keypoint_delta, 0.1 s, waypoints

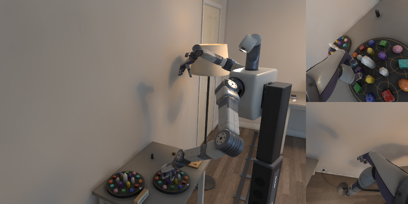R 251 314 1724, 0 100 0, -66 0 75, 96, tips 15 -12 123, 21 106 124, 4 106 125, -13 107 122, -28 104 102. L 74 842 1111, -1 100 0, 87 0 -49, 5, tips 16 -33 123, 16 -60 125, 7 -45 62, -10 -43 56, -22 -42 51. Camera 886, -1 30 95, 100 2 0

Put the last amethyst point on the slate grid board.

R500500500499500499501500501 L499500500498500503507500498t501491497i501509497m500500501r500501501l501500500
